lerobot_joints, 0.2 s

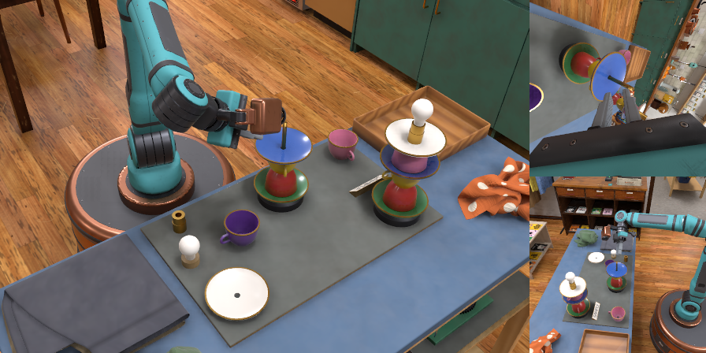R joints 11 0 98 51 98 -43, 634 60 245, -7 80 -60, -49 50 72, 19. Camera 1503 -449 1022, -63 39 -67, 50 87 3
{"j1.pos": 11.3, "j2.pos": 0.3, "j3.pos": 97.8, "j4.pos": 50.9, "j5.pos": 97.7, "j6.pos": -43.1, "grip.pos": 17}

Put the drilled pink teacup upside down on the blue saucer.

{"j1.pos": 5.1, "j2.pos": -0.7, "j3.pos": 94.7, "j4.pos": 45.6, "j5.pos": 96.4, "j6.pos": -56.7, "grip.pos": 47}
